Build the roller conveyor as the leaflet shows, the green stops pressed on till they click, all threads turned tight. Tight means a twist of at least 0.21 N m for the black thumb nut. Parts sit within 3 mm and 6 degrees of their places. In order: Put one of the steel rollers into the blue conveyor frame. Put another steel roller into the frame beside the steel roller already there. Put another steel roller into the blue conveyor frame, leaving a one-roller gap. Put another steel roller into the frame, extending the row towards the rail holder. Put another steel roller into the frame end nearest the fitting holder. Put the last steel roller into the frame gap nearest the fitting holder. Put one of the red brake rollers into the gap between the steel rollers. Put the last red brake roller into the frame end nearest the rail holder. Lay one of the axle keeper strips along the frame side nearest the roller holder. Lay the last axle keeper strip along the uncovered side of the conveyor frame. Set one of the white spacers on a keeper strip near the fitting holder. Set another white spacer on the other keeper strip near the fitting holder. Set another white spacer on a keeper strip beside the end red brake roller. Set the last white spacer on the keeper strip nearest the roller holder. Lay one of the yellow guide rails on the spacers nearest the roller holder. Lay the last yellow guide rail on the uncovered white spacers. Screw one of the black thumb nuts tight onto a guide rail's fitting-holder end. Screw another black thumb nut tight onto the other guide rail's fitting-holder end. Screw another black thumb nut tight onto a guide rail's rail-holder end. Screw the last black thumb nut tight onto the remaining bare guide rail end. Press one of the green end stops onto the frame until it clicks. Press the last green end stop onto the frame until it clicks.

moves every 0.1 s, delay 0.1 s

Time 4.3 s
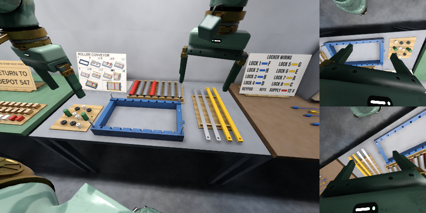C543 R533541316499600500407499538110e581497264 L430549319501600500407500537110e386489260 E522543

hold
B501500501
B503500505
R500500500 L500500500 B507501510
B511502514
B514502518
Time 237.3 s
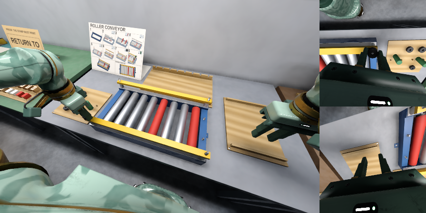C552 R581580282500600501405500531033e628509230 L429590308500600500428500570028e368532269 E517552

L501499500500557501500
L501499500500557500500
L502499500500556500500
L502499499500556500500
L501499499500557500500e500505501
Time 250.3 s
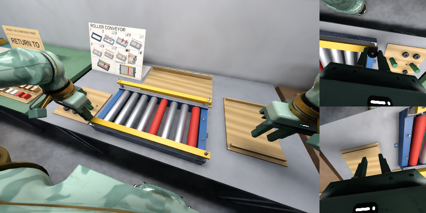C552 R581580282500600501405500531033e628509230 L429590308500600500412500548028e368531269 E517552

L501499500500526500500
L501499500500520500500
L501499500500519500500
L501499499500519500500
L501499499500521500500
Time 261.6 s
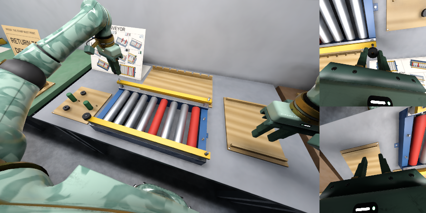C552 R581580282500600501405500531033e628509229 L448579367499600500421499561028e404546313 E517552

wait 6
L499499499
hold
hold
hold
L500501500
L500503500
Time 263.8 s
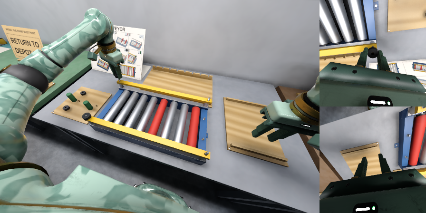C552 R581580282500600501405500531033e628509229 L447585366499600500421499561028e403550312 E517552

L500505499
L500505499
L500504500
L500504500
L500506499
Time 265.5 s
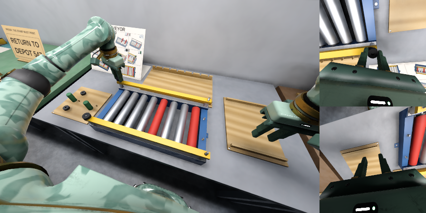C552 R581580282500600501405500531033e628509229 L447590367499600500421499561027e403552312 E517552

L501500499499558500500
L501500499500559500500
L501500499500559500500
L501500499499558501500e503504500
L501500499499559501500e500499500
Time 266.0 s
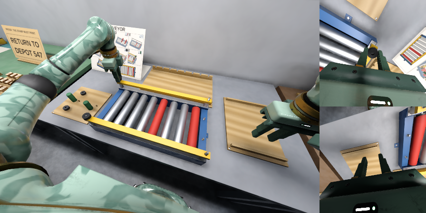C552 R581580282500600501405500531033e628509229 L447590366500600500511500599027e405557312 E517552

L501500499499559501500e500499500
L501500499499559501500e501501500
L501500499499559501500e501500500
L501500499499559501500e500498500
L501499499499556501500
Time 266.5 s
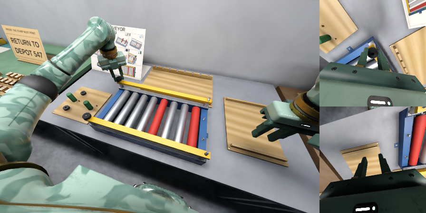C552 R581580282500600501405500531033e628509229 L447590367500600501594500535027e406558312 E517552

L501499499499542501500e500500500
L501499499500528500500
L501499499500522500500
L501499499500520501500
L501499499500520500500e500498500
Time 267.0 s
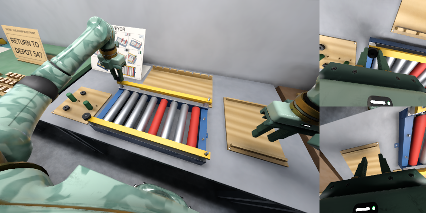C552 R581580282500600501405500531033e628509229 L447590366500600500592500461027e406558311 E517552

L501499499500523500500
L501499499500536501500e499496501
L501500499500542501516
L501500499500508501500
L500499499500466500500
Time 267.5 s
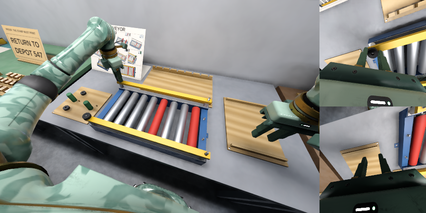C552 R581580282500600501405500531033e628509229 L448590366500600500559500419043e406558312 E517552

L499499500500445500500
L499499500500441500500
L500499500501441499500
L500499499501441499500
L500499499500441500500
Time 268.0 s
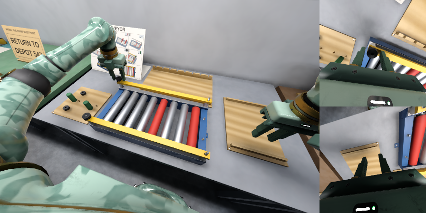C552 R581580282500600501405500531033e628509229 L448590367500600500600500498043e403552312 E517552

L500499499500441500500
L500500500500441500500
L499499500501442499500
L499499499501442499500
L500499499500442500500
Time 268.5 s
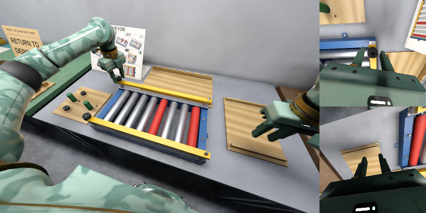C552 R581580282500600501405500531033e628509229 L447590367500600501535499594043e401545311 E517552

L500499499500441500500
L500500499500441499500
L500500499500441499500
L500499500500450500460
L500499500500491500460
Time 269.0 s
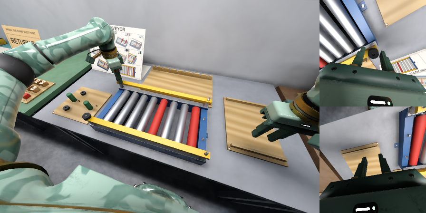C552 R581580282500600501405500531033e628509229 L448590366500600500432500574041e400540312 E517552

L501499499500535500472
L501499499500556500500
L501499499499560500500
L501499499500560500500
L501499499500561500500
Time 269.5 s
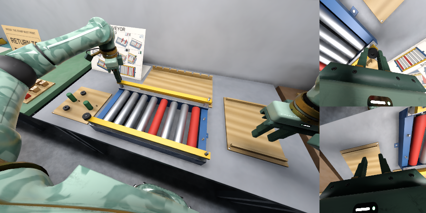C552 R581580282500600501405500531033e628509229 L447590367500600500496500600027e401544311 E517552

L501499499499561500500
L501499498499560500500
L501499498500561500500
L501499498500561501500
L501498498499560501500
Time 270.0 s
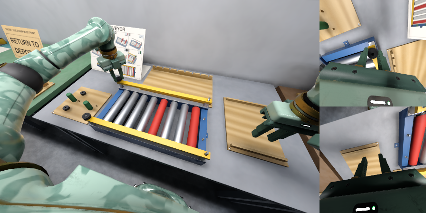C552 R581580282500600501405500531033e628509229 L447590367500600501582499557027e401548311 E517552

L501498498499560501500
L501498498499560501500
L501498498499560501500
L501498499500560501500
L501498499500557501500e507514500
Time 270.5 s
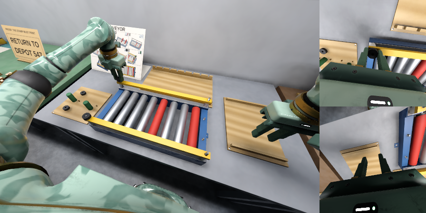C552 R581580282500600501405500531033e628509229 L448591366500600500581500441027e404555311 E517552

L500498499500535501500
L500498499500513500500
hold
hold
hold
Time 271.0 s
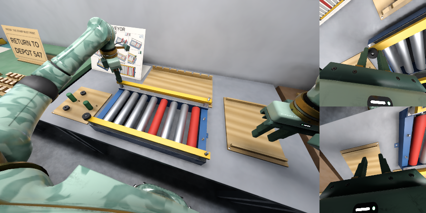C552 R581580282500600501405500531033e628509229 L447591366500600500549500413027e406558311 E517552

hold
L500497499
L501497498
hold
hold
hold
L500499499
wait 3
L500498498500477500516
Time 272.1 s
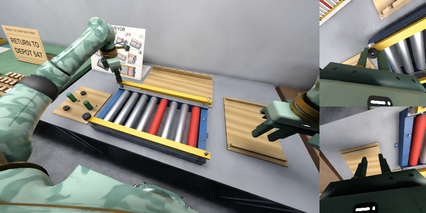C552 R581580282500600501405500531033e628509229 L447591366500600500549500413027e406558312 E517552

L501497498500454500500
L501497498500445500500
L501497498500444500500
L500497498500444500500
L499499499501444500500
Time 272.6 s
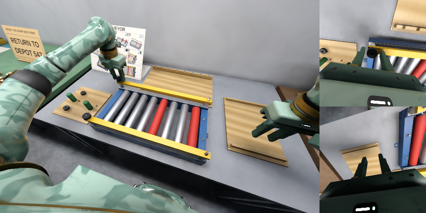C552 R581580282500600501405500531033e628509230 L448590366500600500598500480043e403551312 E517552

L499500500501445500500
L500500500500446499500
L500499499500445499500
L499499499500445500500
L499500499500445500500
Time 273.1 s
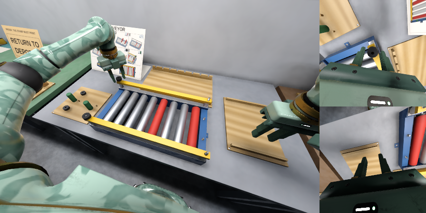C552 R581580282500600501405500531033e628509229 L448590366500600500574500568043e401547312 E517552

L500500500500444500500
L500499500500445500500
L500499499501445500500
L500499499501445500500
L500499499500445499500
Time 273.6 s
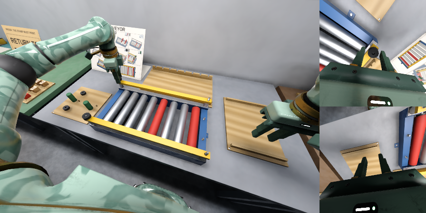C552 R581580282500600501405500531033e628509229 L448590366499600500468499595043e400541312 E517552

L500499500500445499500
L500499500500445500500
L500499499500445500500
L500500499501446500500
L500500499501446500500
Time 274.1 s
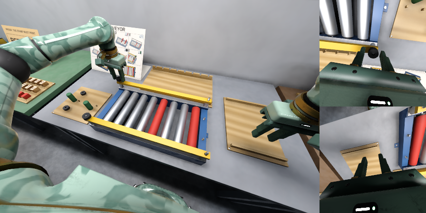C552 R581580282500600501405500531033e628509229 L448590366500600500402500520043e400537312 E517552

L500499499500444499500
L500499500500444499500
L499499500500453500460
L500499499500491500460
L500499499500533500464
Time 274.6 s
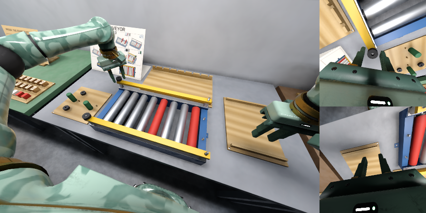C552 R581580282500600501405500531033e628509229 L448590366500600500423500436035e400533312 E517552

L500499499500552500500
L500499499500555500500
L500499500500556500500
L501499500500556500500
L501499500500555500500
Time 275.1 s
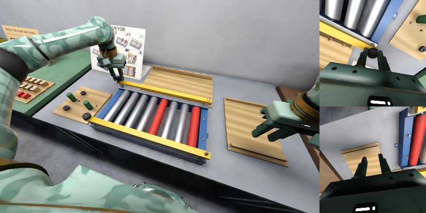C552 R581580282500600501405500531033e628509229 L447590366500600500403500526029e400538311 E517552

L501499499500552500500
L502499499500539500500
L502499499499526500500
L502499499500520500500
L502499499500518500500
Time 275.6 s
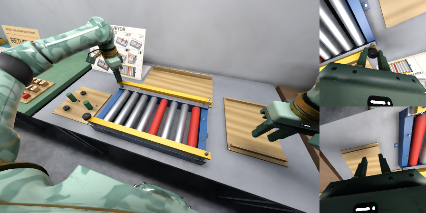C552 R581580282500600501405500531033e628509229 L447590366500600500447500585029e400541311 E517552

L502499499500518500500
L502499499500521500500
L503499499500534500500
L503499499500547500500
L503499498499553500500
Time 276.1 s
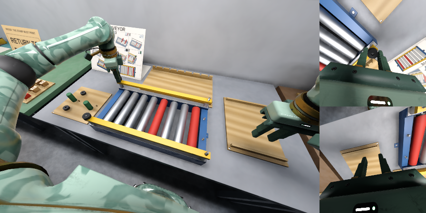C552 R581580282500600501405500531033e628509229 L447590367499600501495499600029e401544311 E517552

L503499498499555500500
L503499498499556500500
L503499498499555500500
L502499497499555500500
L502499497499555500500
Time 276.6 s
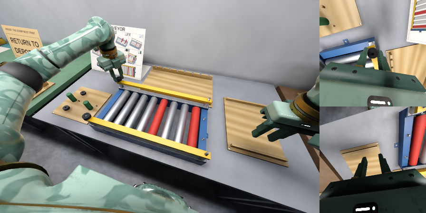C552 R581580282500600501405500531033e628509229 L447590367499600501583500555029e402549311 E517552

L502498497499555500500
L502498497499555500500
L502498497499556500500
L501498497499555501500
L501498497499555501500
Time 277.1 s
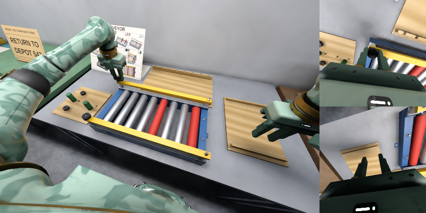C552 R581580282500600501405500531033e628509229 L448590367500600501590500456029e404554311 E517552

L501498498499551500500
L500498498500532500500
L500498498500511500500
hold
hold
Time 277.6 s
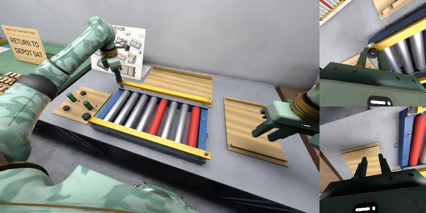C552 R581580282500600501405500531033e628509229 L448590366500600500549500413028e405557311 E517552

L500499499500500500500
hold
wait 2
L500498498500476500514
L500498498500453500500
L499498498500445500500
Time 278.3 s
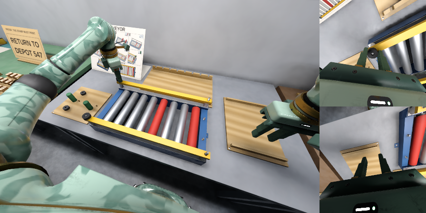C552 R581580282500600501405500531033e628509229 L448590366500600500568500427043e404554312 E517552

L499499499500445499500
L500500500501445499500
L500500500501445500500
L500499499500445500500
L500499499500444499500
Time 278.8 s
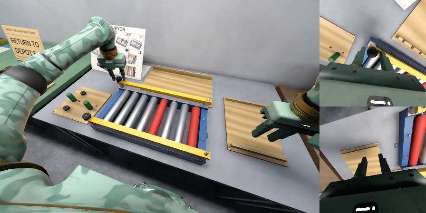C552 R581580282500600501405500531033e628509229 L448590366500600501599500511042e402550312 E517552

L500499499500445499500
L499499499500445500500
L500499500500445500500
L500499500501446500500
L500500499501446500500
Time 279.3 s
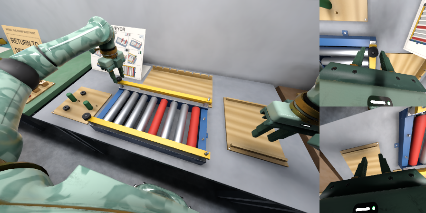C552 R581580282500600501405500531033e628509229 L448590366500600500530500596042e401543312 E517552

L500500499500445500500
L499499499500445499500
L500499500500445499500
L500499499500445500500
L500499499500445500500
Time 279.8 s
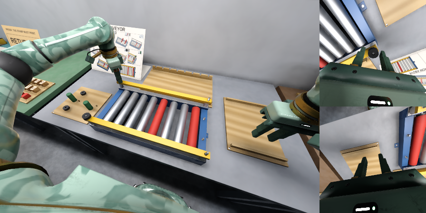C552 R581580282500600501405500531033e628509229 L448590366500600500432500574042e400539312 E517552

L500499499501445500500
L500500500501446500500
L500500500500446499500
L500499499500445499500
L499499499500445500500
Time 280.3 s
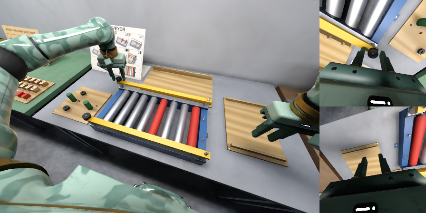C552 R581580282500600501405500531033e628509229 L448590366500600500402500479042e400535311 E517552

L500499499500452500460
L500499500500491500460
L500500500500533500462
L500499499500552500500
L500499499500554500500
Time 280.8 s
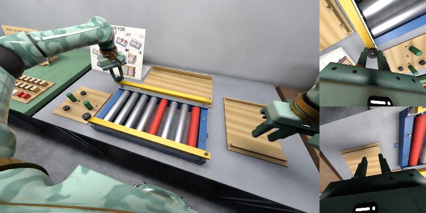C552 R581580282500600501405500531033e628509229 L448590366500600500407500463027e400535312 E517552

L500499500500540500500
L500499500500526500500
L501499500500520500500
L501499500500518500500
L501499500500518500500
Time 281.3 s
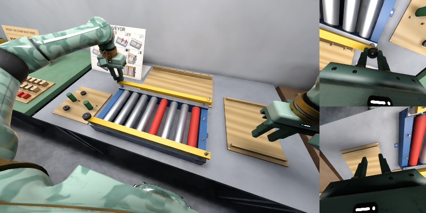C552 R581580282500600501405500531033e628509229 L447590366500600500403500524027e400538312 E517552

L501499500500521500500
L501499500500534500500
L501499500500545500500
L502499499499538500500
L502499499499526500500
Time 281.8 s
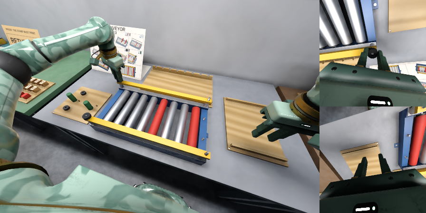C552 R581580282500600501405500531033e628509229 L447590366500600501428499570027e400540311 E517552

L502499499500520500500
L502499499500518500500
L502499499499518500500
L502499499499521500500
L502499499500533500500
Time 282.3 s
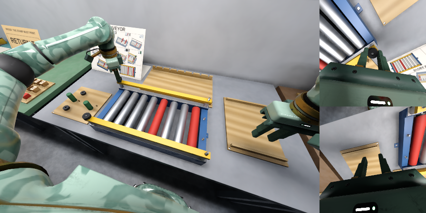C552 R581580282500600501405500531033e628509229 L447590366499600500466499594027e400542311 E517552

L503499499499544500500
L503499498499538500500
L503499498500526500500
L503499498499520500500
L503499498499519500500
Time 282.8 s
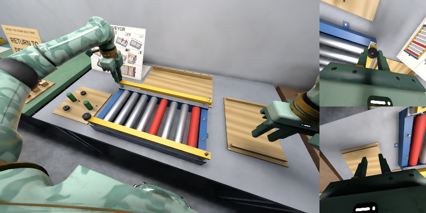C552 R581580282500600501405500531033e628509229 L447590367499600501523499597027e401544311 E517552

L503499498499518500500
L502499498499521500500
L502499497499534500500
L502499497499545500500
L503499497499539500500
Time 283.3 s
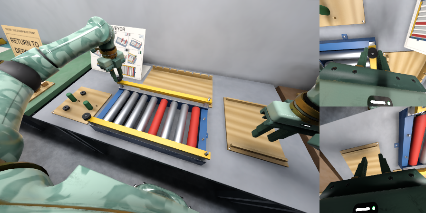C552 R581580282500600501405500531033e628509229 L447590367500600501570499571027e401547311 E517552

L502499497499526500500
L502499497499520500500
L502499497499518501500
L502498497499518501500
L502498497499521500500
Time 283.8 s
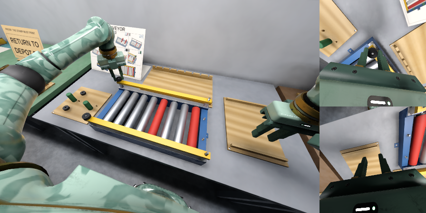C552 R581580282500600501405500531033e628509229 L447590367500600501594500535027e402549311 E517552

L501498497499534501500
L501498497499547501500
L501498497499553501500
L501498497499555501500
L501498497499556501500
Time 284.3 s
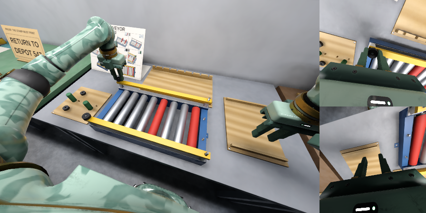C552 R581580282500600501405500531033e628509229 L448590367500600501590500456027e404554311 E517552

L500498497499552501500
L500498497500532501500
hold
hold
L499498498500500500500
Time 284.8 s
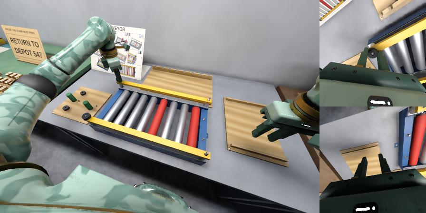C552 R581580282500600501405500531033e628509229 L448590366500600500549500413027e405557311 E517552

hold
hold
L500499499500500500500
hold
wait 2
L499499498500476500516
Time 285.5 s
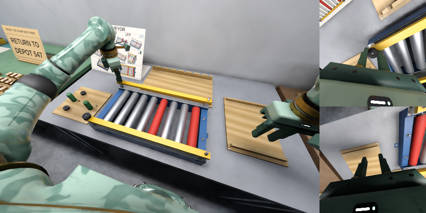C552 R581580282500600501405500531033e628509229 L448590367500600500548500412027e405557312 E517552

L499498498500453500500
L499498498500445500500
L500499499500444500500
L500500499501444500500
L500499499501445500500
